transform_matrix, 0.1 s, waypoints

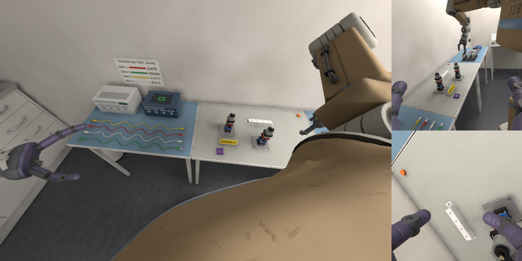R 146 -720 229, 23 -33 -91, -23 90 -38, 65, tips 0 -41 141, 0 41 142. L 376 158 431, -23 -97 -7, -96 24 -12, 126, tips 0 75 146, 0 -74 147. Base. Camera 78 -38 747, 50 -29 -81, -50 -87 0
right matrix: -0.945 -0.230 0.234 0.146 -0.300 0.895 -0.330 -0.720 -0.134 -0.382 -0.915 0.229; gripper: 0.065; thumb: 0.000 -0.041 0.141; index: 0.000 0.041 0.142
left matrix: -0.132 -0.965 -0.228 0.376 -0.041 0.235 -0.971 0.158 0.990 -0.119 -0.070 0.431; gripper: 0.126; thumb: 0.000 0.075 0.146; index: 0.000 -0.074 0.147
base: 0.000 0.000 0.000

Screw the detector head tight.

done
